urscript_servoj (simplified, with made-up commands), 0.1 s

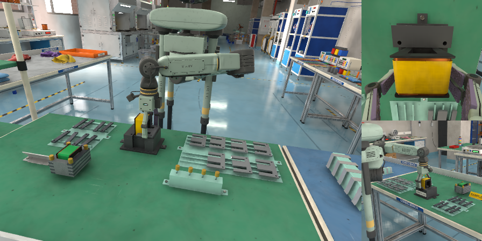R joints -57 107 83 126 73 85 20, 599 -54 72, 0 0 -100, -100 -1 0, 95. Torso joints 613. Base. Camera 1325 186 466, -90 -14 -42, -18 98 6
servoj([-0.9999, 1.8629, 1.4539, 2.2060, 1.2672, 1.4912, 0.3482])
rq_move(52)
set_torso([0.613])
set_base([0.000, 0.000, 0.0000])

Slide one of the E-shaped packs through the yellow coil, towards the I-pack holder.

servoj([-0.9700, 1.8678, 1.4559, 2.1991, 1.2636, 1.4862, 0.3256])
rq_move(72)
